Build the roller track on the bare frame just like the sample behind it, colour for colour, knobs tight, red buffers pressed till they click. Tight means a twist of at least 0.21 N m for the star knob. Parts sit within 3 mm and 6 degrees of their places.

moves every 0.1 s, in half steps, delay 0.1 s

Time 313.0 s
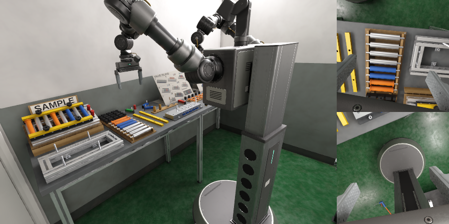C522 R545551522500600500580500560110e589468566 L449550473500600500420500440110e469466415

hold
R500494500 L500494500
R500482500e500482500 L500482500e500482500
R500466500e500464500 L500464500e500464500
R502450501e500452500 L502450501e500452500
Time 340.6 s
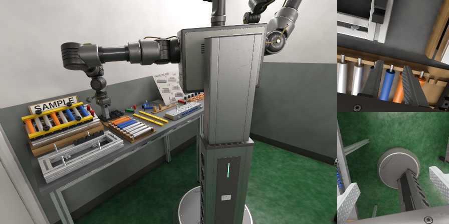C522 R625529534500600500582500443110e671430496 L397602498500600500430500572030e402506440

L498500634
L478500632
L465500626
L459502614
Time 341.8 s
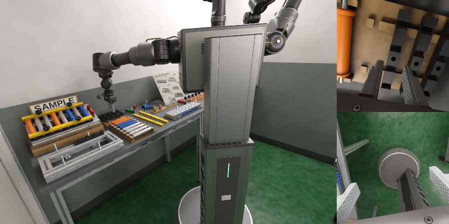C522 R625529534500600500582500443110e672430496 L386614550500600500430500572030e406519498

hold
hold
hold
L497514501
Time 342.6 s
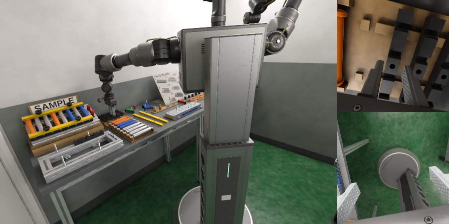C522 R626529534500600500582500443110e671430496 L385621550500600500430500572030e407523500

L500528500
hold
L500504500
hold
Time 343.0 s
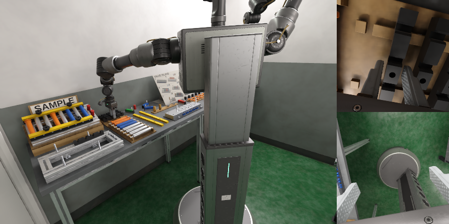C522 R626529534500600500582500443110e671430496 L385626550500600500430500572030e409526502

L500500500500500500485
hold
hold
hold
L500500500
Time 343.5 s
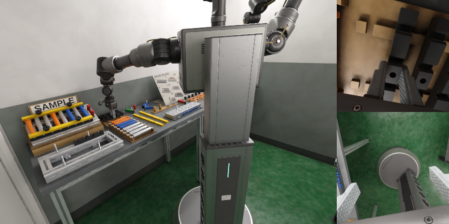C522 R626529534500600500582500443110e671430496 L385626550500600500430500572020e409526502

hold
L500498500500500500495
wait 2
L500500500
hold
L500496500
L501480498
L502456497
L508424484
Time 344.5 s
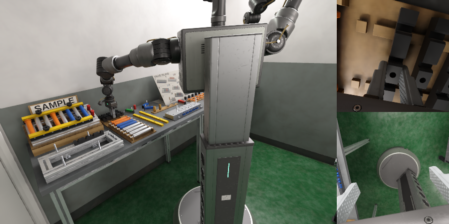C522 R625529534500600500582500443110e671430496 L385625550500600500430500572020e408525501

L519400469
L532400442
L545416419
L556444400
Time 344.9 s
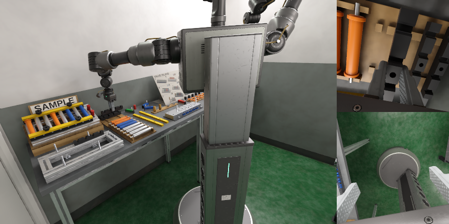C522 R626529534500600500582500443110e671430496 L389608544499600500430499572020e403516489

L563468390
L564488384
L562496380
Re501500498 L554500377e505486390
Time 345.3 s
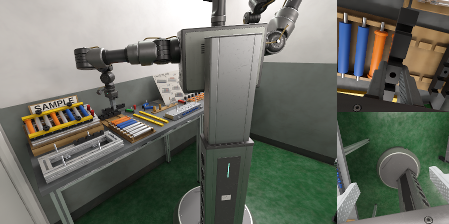C522 R625529534500600500582500443110e671430496 L400600523499600500430499572020e399511466

L548500373
L534500371
L517500369
L489500374e539482379
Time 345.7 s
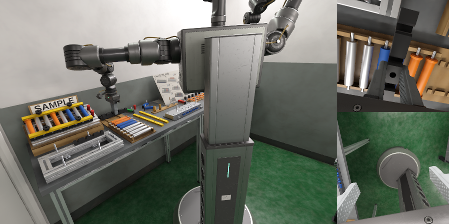C522 R626529534500600500582500443110e671430496 L410599498499600500430499572020e401507443

L460500381
L432500391
L414500403
L400500415e526490455
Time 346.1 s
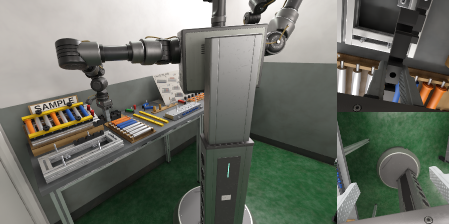C522 R626529534500600500582500443110e671431496 L403600474500600500430500572020e410503421

L395500424e515494474
L389498429e504494493
L387498435e493492514
L386498437e485500526
